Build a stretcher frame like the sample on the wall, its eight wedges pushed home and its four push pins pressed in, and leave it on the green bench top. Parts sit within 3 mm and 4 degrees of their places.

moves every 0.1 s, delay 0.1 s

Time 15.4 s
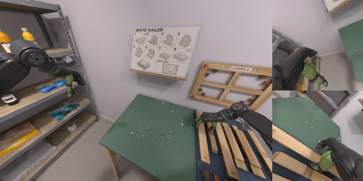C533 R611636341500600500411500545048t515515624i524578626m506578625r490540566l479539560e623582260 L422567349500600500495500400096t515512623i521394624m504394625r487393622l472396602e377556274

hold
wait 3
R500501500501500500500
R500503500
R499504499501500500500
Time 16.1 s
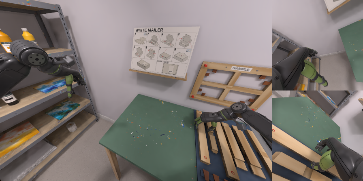C533 R611637341500600500411500545048t515515624i524578626m506578625r490540566l479539560e623582260 L422567350500600500495500400096t515512623i521394624m504394625r487393622l472396602e377555275

R499504499
R500505499
R500505500
R499504500
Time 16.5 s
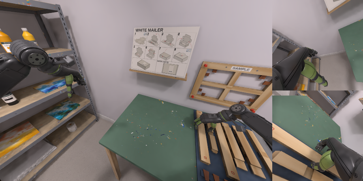C533 R611639341500600501411500545048t515515624i524578626m506578625r490540566l479539560e622583260 L422567350500600500495500400096t515512623i521394624m504394625r487393622l472396602e377555275

R498504500
R499504499
R500504499
R500504499
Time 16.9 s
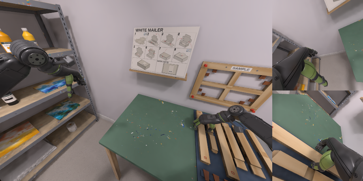C533 R611641341500600501411500545048t515515624i524578626m506578625r490540566l479539560e622584260 L422567350500600500495500400096t515512623i521394624m504394625r487393622l472396602e377556274

R499505499
R499505499
R500504499
R500499499
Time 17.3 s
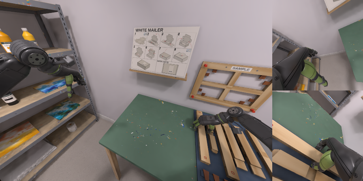C533 R611644341500600501411500545048t515515624i524578626m506578625r490540566l479539560e621585261 L422567350500600500495500400096t515512623i521394624m504394625r487393622l472396602e377555275

Rm501501500
hold
hold
hold
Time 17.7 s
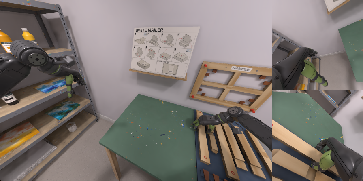C533 R611644341500600501411500545048t515515624i524578626m507578625r490540566l479539560e621585261 L422567350500600500495500400096t515512623i521394624m504394625r487393622l472396602e377556275

hold
R499498499t500505500i500495500m500495500
R499497499
R499496499i500495500
R499496500t500498500i500494500m500495500
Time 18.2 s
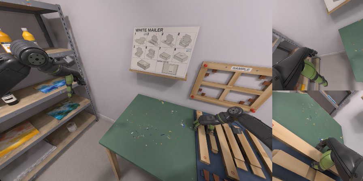C533 R610643341500600501411500545041t515518624i524574626m507574625r490540566l479539560e621585260 L422567350500600500495500400096t515512623i521394624m504394625r487393622l472396602e377556275

R499496500i500495500m500495500
R499496499i500494500
Ri500501500m500495500
Rm500495500
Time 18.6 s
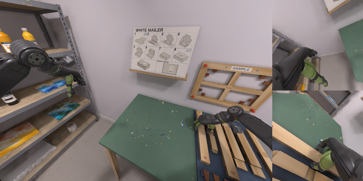C533 R610642341500600501411500545039t515515624i524569626m507569625r490540566l479539560e622584260 L422567349500600500495500400096t515512623i521394624m504394625r487393622l472396602e377555274

Rt500501500i500502500m500498500
Rt500510499i500493499m499498499r500500499l500500499
Rt501519497i499489498m499495497r500500497l500500497
Rt502524495i499487497m499491496
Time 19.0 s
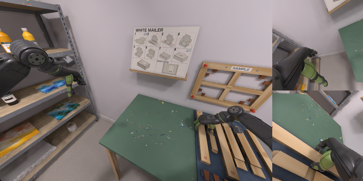C533 R610642341500600501411500545036t515516624i524568625m506568625r490540566l479539559e622584260 L422567350500600500495500400096t515512623i521394624m504394625r487393622l472396602e377555274

R500497499m500490496r500500497l501500497
R500488499t502523495i499488497m500489496r500500497l501501497
R499478499500501499500r500500497
R496471498500502499500i498488497r500500497l500500498
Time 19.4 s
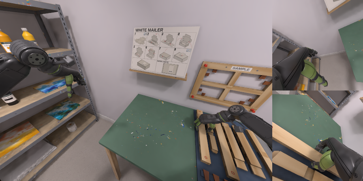C533 R610639341501600501411500545034t515518624i524567625m507568625r490540562l479540555e622583260 L422567349500600500495500400096t515512623i521394624m504394625r487393622l472396602e377555274

R491470497500503500500r500500497l500500498
R480477492500509500500
R467486488500515500500r500501497l500501498
R462493485500516500500
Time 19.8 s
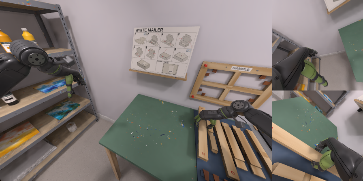C533 R604629339501600501416501554034t515518624i524567626m507567625r491540559l479540553e625579255 L422567349500600500495500400096t515512623i521394624m504394625r487393622l472396602e377555274

R462496485500516500500
R464497486501516501500r499501499l500501499
R466498487501515501500
R470499489500513500500
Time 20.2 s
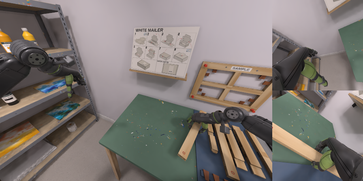C533 R588628334501600501431500572034t515518624i524567626m507567625r490541557l478541551e629576247 L422567350500600500495500400096t515512623i521394624m504394625r487393622l472396602e377555275

R473499490499512500500m499490497r500502499
R474499490500511501500
R475499490500511501500e500500501
R476498490500511501500e499500504
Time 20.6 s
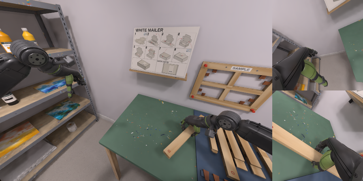C533 R576628329501600501445500583034t515518624i524567626m506567625r490543556l478542551e629576245 L422567350500600500495500400096t515512623i521394624m504394625r487393622l472396602e377556275

R475498490500511500500
R475499490500511500500
R474499490500512500500
R472498489500513500500
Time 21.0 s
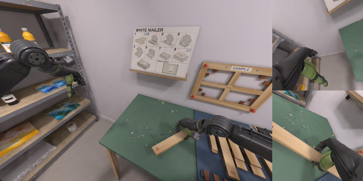C533 R565628326501600501459499591034t515518624i524567626m506567625r490543556l478542551e629577248 L422567350500600500495500400096t515512623i521394624m504394625r487393622l472396602e377555275

R470498488500514500500
R467499487500515500500
R464499487500516500500
R461498486500517500500
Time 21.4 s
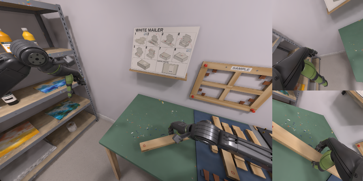C533 R552628321501600501480499598034t515518624i524567626m506567625r490543556l478542551e624584256 L422566350500600500495500400096t515512623i521394624m504394625r487393622l472396602e377555275

R459498485500518500500
R459499484500519500500
R460499484500519500500
R465499486500516500500e450519532
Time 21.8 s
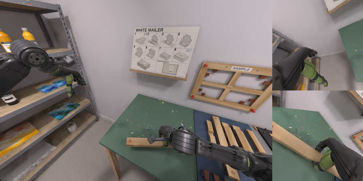C533 R534628315501600501507499600034t515518624i524567626m506567625r490543556l478542551e608598272 L422567350500600500495500400096t515512623i521394624m504394625r487393622l472396602e377555275

R471499488500512500500e461501530
R475499489500510500500e470470539
R474500489500512500500e468446548
R467502487499516500500e449437550
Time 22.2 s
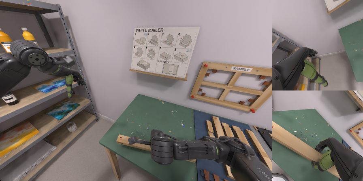C533 R521628310501600502526498597034t515518624i524567626m506567625r490543556l478542551e590598287 L422567350500600500495500400096t515512623i521394624m504394625r487393622l472396602e377556275

R465507486499517499500e438451538
R475515489500512499500e453474520
R488520494500506500500e475491507
R497521497500503501500e488498502
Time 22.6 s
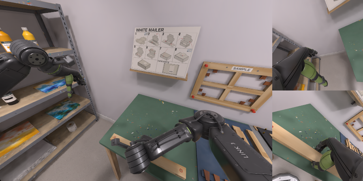C533 R509634305503600502544497590034t515518624i524567626m506567625r490543556l478542551e570578303 L423567349500600500495500400096t515512623i521394624m504394625r487393622l472396602e378555274

R501519499e495502500
R501518499e498506499
R500514499
R500507498
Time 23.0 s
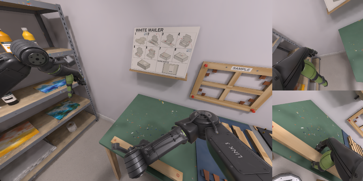C533 R508643305502600502546498589034t515518624i524567626m506567625r490543556l478542551e566579304 L423567349500600500495500400096t515512623i521394624m504394625r487393622l472396602e377555275

hold
hold
hold
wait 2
R500500500
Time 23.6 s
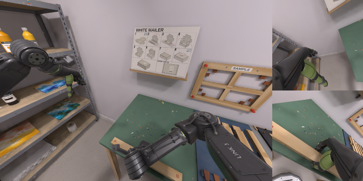C533 R508644305502600502546498589034t515518624i524567626m506567625r490543556l478542551e566580303 L423567349500600500495500400096t515512623i521394624m504394625r487393622l472396602e378555275

R501502500
R501504499
R501505499499500501500
R501498499500500500500t501523495
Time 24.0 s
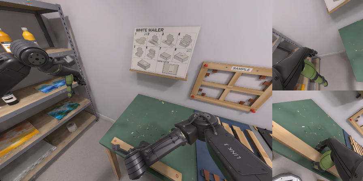C533 R508645305502600502546498589034t515518624i524567626m506567625r490543556l478542551e566580303 L423567350500600500495500400096t515512623i521394624m504394625r487393622l472396602e378555275

R501497499500500500500
hold
hold
hold
hold
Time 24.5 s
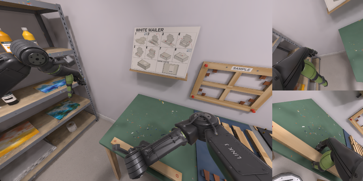C533 R508645305501600501546498589034t515518624i524567626m506567625r490543556l478542551e566580303 L423567349500600500495500400096t515512623i521394624m504394625r487393622l472396602e378555275

R501499498t501515498i499492498m500493498
Rt500503500i500498500m500498500
Rt500499500i500502500m500501500
Rt500497500i500504500m500504500
Rt500494500i500509500m500509500r500499501l500500501
Ri500510500m500511500r500498504l501498503
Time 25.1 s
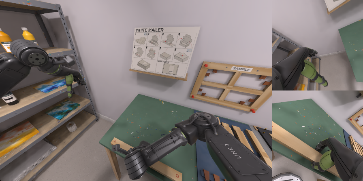C533 R508644305501600501546498589039t515515624i524569626m506569626r490543556l478542551e566581303 L423567349500600500495500400096t515512623i521394624m504394625r487393622l472396602e378555275

Rt500499500i500507500m500507500r500499503l501497504
Rt500503500r500498506l500499503
Rr500499504l500499502
Rl500500502
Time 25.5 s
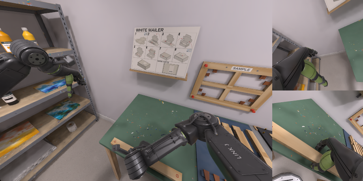C533 R508644305501600501546498589051t515512624i524579626m506579626r490541560l479539555e566581303 L423567350500600500495500400096t515512623i521394624m504394625r487393622l472396602e378555275

Rr500500502
Rt500501500r500500502l500500502
R501497499r500500502
R501490499r500500502l501500502
R501483500
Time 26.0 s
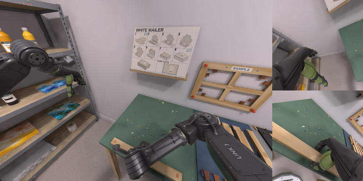C533 R508644305501600501546498589049t515515624i524579626m506579626r490540564l478539557e566580303 L423567350500600500495500400096t515512623i521394624m504394625r487393622l472396602e378555275

R501482500l501500502e500487503
R501485499l500500501e498486503
Re498491502
hold
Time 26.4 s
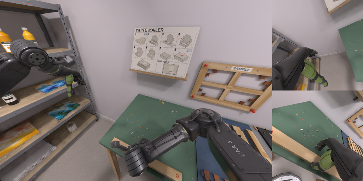C533 R508638305501600502546498589049t515515624i524579626m506579626r490540566l479539559e566576304 L423567350500600500495500400096t515512623i521394624m504394625r487393622l472396602e378555275

R501499499
hold
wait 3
R507493500500497500500t500505500i500494500m500494500
R516488502500493500500e519477500
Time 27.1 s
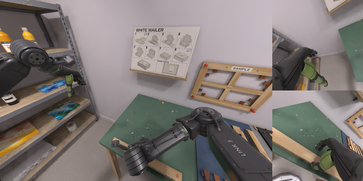C533 R508637305501600501546498589049t515515624i524579626m506579626r490540566l479539559e566575304 L423567350500600500495500400096t515512623i521394624m504394625r487393622l472396602e378555275

R531491505500488500500t500505500e538465496
R544496508499484500500i500497499m500498499e555470485
R550498509499481501500t501509499i499494499m500495499r500500499l500500499e570480472
R550499509500480501500t500501500i500499500m500499500r500500501l501500500e574487461
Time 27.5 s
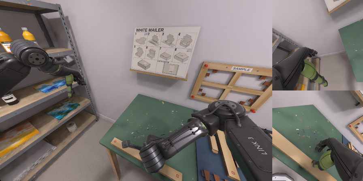C533 R520634308501600501530499595037t515520625i524573626m506573626r490540566l479539559e582564301 L423567349500600500495500400096t515512623i521394624m504394625r487393622l472396602e378555275

R549499508500480500500i500501500e570487452
R548499508500481500500r500500501l500500501e562487445
R545499507500482500500m500501500e551489443
R542499507500483500500i500501500e543496442
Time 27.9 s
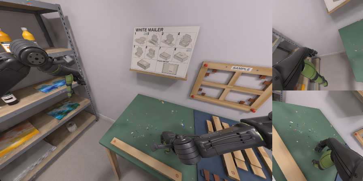C533 R541634312501600500501499600035t515522624i524571625m506572625r490540566l479539560e612557281 L422566349500600500495500400096t515512623i521394624m504394625r487393622l472396602e377555275

R539499507500484501500e535505442
R536500507500485500500e527511448
R533499506500487500500e517507458
R529499505500488500500e511502468
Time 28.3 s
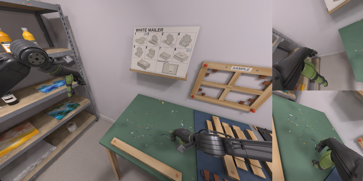C533 R558634315500600500477500597036t515521625i524572625m506572625r490540566l478539560e627558257 L422566350500600500495500400096t515512623i521394624m504394625r487393622l472396602e377555275

R525499504500489500500e508503474
R524499504500490500500e506504478
R520499503501492500500
R517499503501493500500
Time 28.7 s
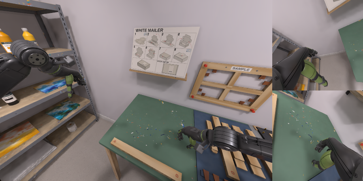C533 R570634317500600500461500592036t515521625i524572625m506572625r490540566l478539560e631560245 L422567350500600500495500400096t515512623i521394624m504394625r487393622l472396602e377556275

R516499502500493499500
R516499502500493499500
R516499502500493500500
R516499502500493500500
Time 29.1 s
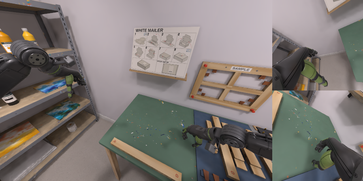C533 R577634319500600501452500588036t515521625i524572625m506572625r490540566l478539560e632560240 L422567350500600500495500400096t515512623i521394624m504394625r487393622l472396602e377556275

R516499502500493500500
R516499503500493500500
R516499503500493500500
R516500502500493500500
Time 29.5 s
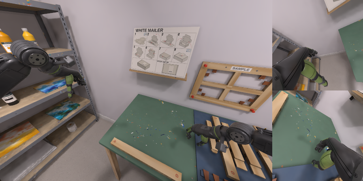C533 R584634320500600501443499582036t515521625i524572625m506572625r490540566l478539560e632561238 L422567350500600500495500400096t515512623i521394624m504394625r487393622l472396602e377556275

R516499502500493500500
R517499502500493500500
R519499503500492499500
R521499504500491499500
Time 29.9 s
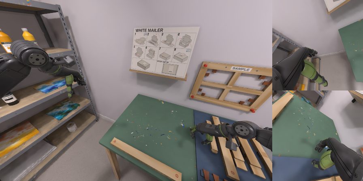C533 R592634321500600500435500576036t515521625i524572625m506572625r490540566l478539560e632561238 L422567350500600500495500400096t515512623i521394624m504394625r487393622l472396602e377556275

R523499504500491500500
R525500504500490500500
R527499505500489500500
R529499505500488500500
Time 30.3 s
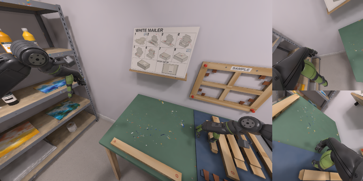C533 R602634323500600500425500566036t515521625i524572625m506572625r490540566l478539560e632561240 L422567350500600500495500400096t515512623i521394624m504394625r487393622l472396602e377556275

R530499505500487500500
R530500505500487499500e496499519
R525502505501489499500e496500519
R517504503501492500500e496501516
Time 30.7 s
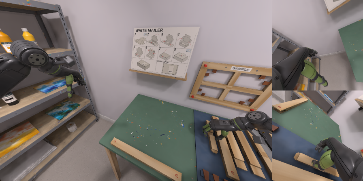C533 R615634326500600500414500551036t515521625i524572625m506572625r490540566l478539560e630561246 L422567350500600500495500400096t515512623i521394624m504394625r487393622l472396602e377556275

R509503501
hold
hold
hold
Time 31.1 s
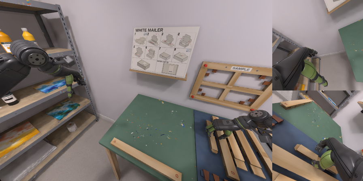C533 R620636327500600501411500545036t515521625i524572625m506572625r490540566l478539560e629562250 L422567350500600500495500400096t515512623i521394624m504394625r487393622l472396602e377556275

hold
R498505500
R496511500500500499500
R496512500
R498509499
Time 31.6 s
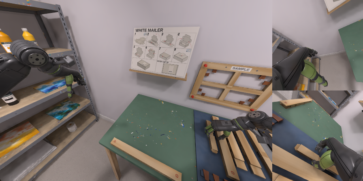C533 R619638327501600501411500545036t515521625i524572625m506572625r490540566l478539560e629562251 L422567350500600500495500400096t515512623i521394624m504394625r487393622l472396602e377556275

R498507500
R498505500
R498502500
hold
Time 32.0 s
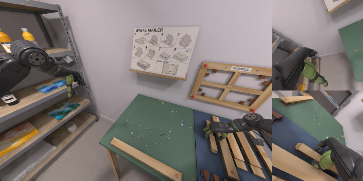C533 R618642327501600501411501545036t515521625i524572625m506572625r490540566l478539560e629563252 L422567350500600500495500400096t515512623i521394624m504394625r487393622l472396602e377556275

hold
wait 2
Rt500506500i500496500m500495500
R500499499500500501500
Ri500496500m500495500
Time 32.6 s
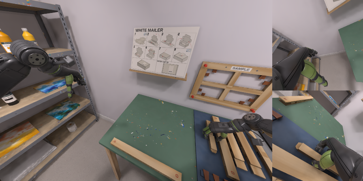C533 R618642327501600501411501545034t515522625i524572625m506571625r490540566l478539560e629564252 L422567350500600500495500400096t515512623i521394624m504394625r487393622l472396602e377556275

Rt500505500i500496500m500495500
Rt500500499i500496500m500495500
Ri500498500m500500499
Rt501509498i500498499m500497498r500500499l500500499
